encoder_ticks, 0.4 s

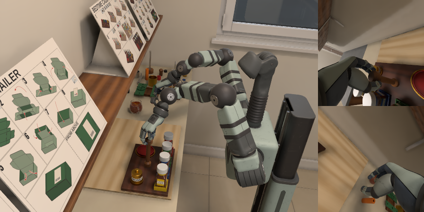R joints 157 50 57 116 77 -11 -23, 462 -266 180, 0 0 -100, 99 -12 0, 14, tips 13 21 104, 13 58 105, 5 37 62, -8 34 55. L joints 157 -13 45 92 72 -43 40, 469 72 166, -1 0 -100, -58 -81 1, 27, tips 13 -18 104, 20 -57 105, 5 -58 105, -8 -35 48. Torso joints 534. Base. Camera 320 1165 977, 9 -86 -51, -99 -14 6
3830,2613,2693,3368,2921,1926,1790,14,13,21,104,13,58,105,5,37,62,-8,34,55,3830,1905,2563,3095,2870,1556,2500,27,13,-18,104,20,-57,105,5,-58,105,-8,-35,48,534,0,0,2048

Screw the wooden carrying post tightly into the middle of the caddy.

3829,2611,2693,3367,2921,1926,1790,14,13,21,104,13,57,105,5,36,61,-8,34,55,3874,2057,2602,3268,2713,1741,2347,12,14,-35,101,19,-50,104,5,-51,103,-8,-35,48,534,0,0,2048
